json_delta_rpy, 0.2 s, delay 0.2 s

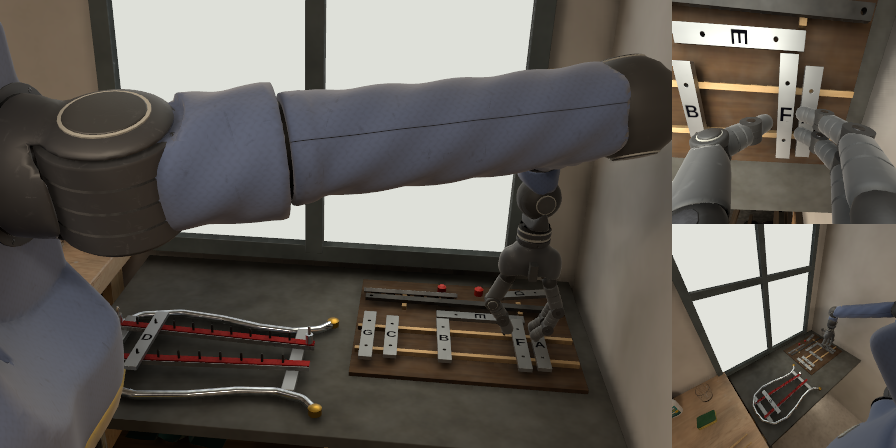R 690 -735 65, 1 0 -100, 3 -100 0, 29, tips 0 -26 176, 15 25 178, -15 25 178. Base. Camera -580 -538 827, 90 11 -41, 13 -99 2

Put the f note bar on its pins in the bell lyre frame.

{"arm": {"position": {"x": 2.6, "y": 1.4, "z": -10.8}, "rotation": {"roll": -1.9, "pitch": -0.3, "yaw": 0.0}, "grip": 0.17, "thumb": {"thumb_x": 0.0, "thumb_y": -2.0, "thumb_z": 0.4}, "index": {"index_x": 0.0, "index_y": 1.0, "index_z": 0.5}, "middle": {"middle_x": 0.0, "middle_y": 1.0, "middle_z": 0.5}}}
